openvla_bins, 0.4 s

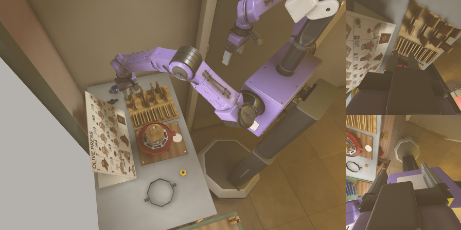R 263 -260 926, -2 52 86, 70 -60 38, 94. L -223 -109 1088, -1 52 85, 85 -45 29, 29. Base. Camera 1085, 2 -52 -86

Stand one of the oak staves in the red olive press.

128 128 128 128 128 128 255 124 128 185 127 144 157 79 128 128 128
